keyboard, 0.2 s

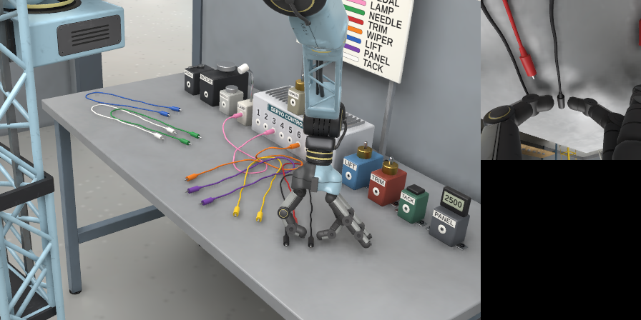R 203 852 1305, -3 96 -28, 98 -3 -22, 22, tips 0 -24 158, 30 125 157, 0 21 160, -30 125 157. Camera 866, 2 45 89, 100 -4 0

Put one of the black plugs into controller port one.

> f7 e1
